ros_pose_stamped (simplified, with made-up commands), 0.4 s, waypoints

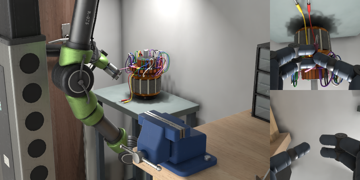R 390 -283 -1, 100 7 0, -7 100 1, 14, tips 0 -16 130, 12 15 131, -12 15 131. L 396 191 125, 74 -4 -67, 17 98 12, 0, tips 0 6 128, 12 -9 132, -12 -5 130. Base. Camera -619 -1353 672, 55 77 -32, 81 -59 -1
right_pose: {position: {x: 0.3903, y: -0.2828, z: -0.0011}, orientation: {x: -0.022, y: 0.707, z: 0.025, w: 0.706}}
right_gripper: {position: 0.0144}
right_thumb: {thumb_x: 0.0000, thumb_y: -0.0163, thumb_z: 0.1299}
right_index: {index_x: 0.0115, index_y: 0.0154, index_z: 0.1307}
right_middle: {middle_x: -0.0115, middle_y: 0.0151, middle_z: 0.1306}
left_pose: {position: {x: 0.3964, y: 0.1913, z: 0.1248}, orientation: {x: 0.101, y: 0.907, z: 0.022, w: 0.408}}
left_gripper: {position: 0.0000}
left_thumb: {thumb_x: 0.0000, thumb_y: 0.0064, thumb_z: 0.1284}
left_index: {index_x: 0.0115, index_y: -0.0088, index_z: 0.1320}
left_middle: {middle_x: -0.0115, middle_y: -0.0050, middle_z: 0.1302}
base: {forward: 0.0000, left: 0.0000, turn_left: 0.000}

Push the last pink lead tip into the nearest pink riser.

right_pose: {position: {x: 0.3906, y: -0.2830, z: -0.0013}, orientation: {x: -0.022, y: 0.707, z: 0.025, w: 0.706}}
right_thumb: {thumb_x: 0.0000, thumb_y: -0.0162, thumb_z: 0.1300}
right_index: {index_x: 0.0115, index_y: 0.0153, index_z: 0.1308}
right_middle: {middle_x: -0.0115, middle_y: 0.0152, middle_z: 0.1307}
left_pose: {position: {x: 0.4314, y: 0.1819, z: 0.1754}, orientation: {x: 0.025, y: 0.800, z: 0.041, w: 0.598}}
left_thumb: {thumb_x: 0.0000, thumb_y: -0.0106, thumb_z: 0.1154}
left_index: {index_x: 0.0115, index_y: 0.0082, index_z: 0.1210}
left_middle: {middle_x: -0.0115, middle_y: 0.0078, middle_z: 0.1213}
base: {forward: -0.0001, left: 0.0000, turn_left: 0.000}
